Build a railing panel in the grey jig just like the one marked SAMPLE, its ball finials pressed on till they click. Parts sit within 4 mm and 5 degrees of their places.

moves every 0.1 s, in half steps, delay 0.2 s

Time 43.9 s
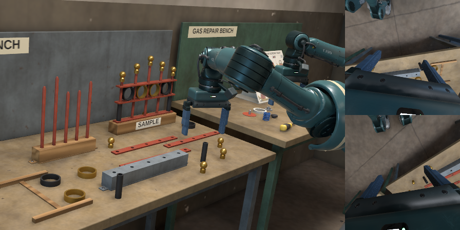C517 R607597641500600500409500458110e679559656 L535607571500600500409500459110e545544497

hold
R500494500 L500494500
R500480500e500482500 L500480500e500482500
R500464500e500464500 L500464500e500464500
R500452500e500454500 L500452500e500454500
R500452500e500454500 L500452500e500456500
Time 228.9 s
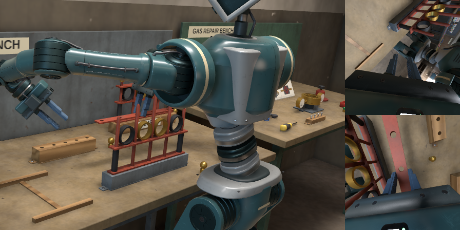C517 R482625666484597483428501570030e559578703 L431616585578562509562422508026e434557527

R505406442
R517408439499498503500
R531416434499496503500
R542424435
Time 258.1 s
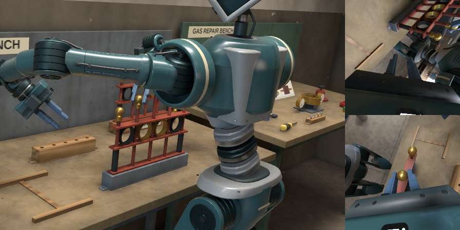C517 R483604621487581443402500521027e546582696 L431616585578562509562422508026e435557527

hold
hold
hold
hold
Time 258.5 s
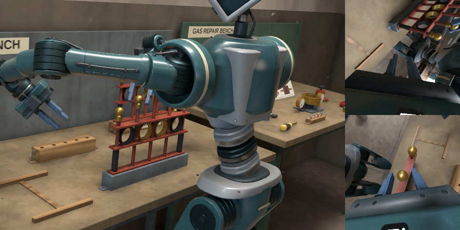C517 R483605621487581443402500521048e546583696 L431616585578562509562422508026e435557527

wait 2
R503476516
R508454531
R518446542500498500500
R532448544500494500500
R554454552500492500500
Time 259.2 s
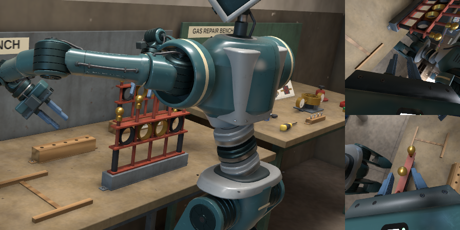C517 R485597626488581443402500521048e549579698 L431616585578562509562422508026e435557527

R572462558499490498500
R579474564499488498500
R583488567500486500500
R584504568500486500500
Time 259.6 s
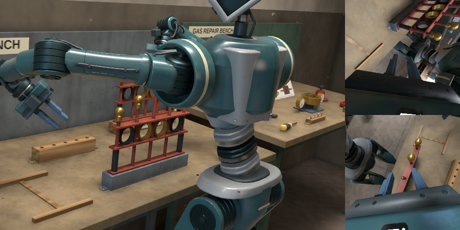C517 R499589638491581442401499514048e562576705 L431616585578562510562422508026e435557527

R580518570501486497500
R576530570501486497500
R571540570500486500500
R569552569500488500500e592506498
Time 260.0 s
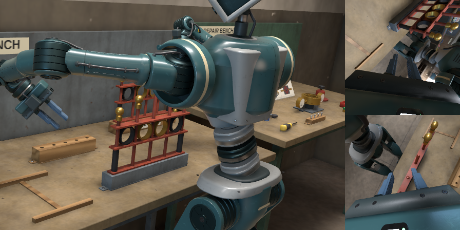C517 R516591653497581442400499505048e582578708 L431616585578562510562422508026e435557527

R563558567499488498500e586500494
R560564565501488497500
R557568564502488499500
R554572561502488499500
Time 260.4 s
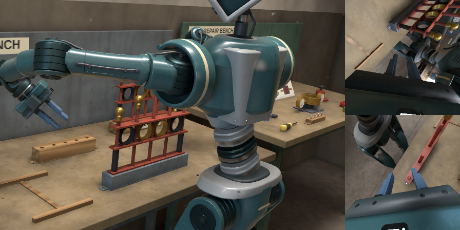C517 R530604667502581442400500496048e601579707 L431616585578562510562422508026e435557527

R553574559502488499500
R552576557500490500500
R551576555500490500500
R550578554502490499500
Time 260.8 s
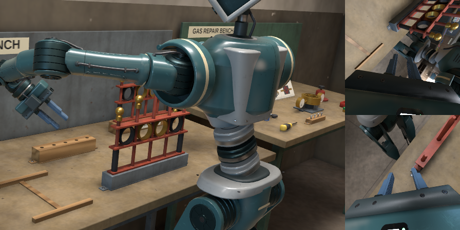C517 R542619680507581442401500487048e613580703 L431616585578562510562422508026e435557527

R550578554502488499500
R552580553502488499500
R551580551503490501500
R553580550503490501500
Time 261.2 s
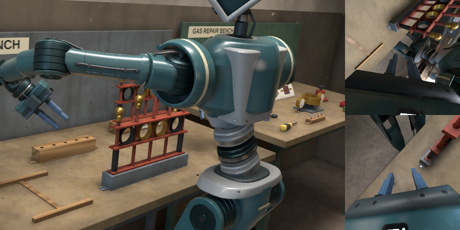C517 R554636691512582443402500479048e618580701 L431616585578562510562422508026e435557527

R552578548500490500500
R548572544500490500500
R542564537502492499500
R527540525
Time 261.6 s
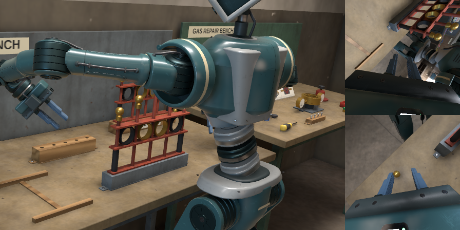C517 R565653701516581444404500472048e619583699 L431616585578562510562422508026e435557527

R511518510
hold
hold
hold
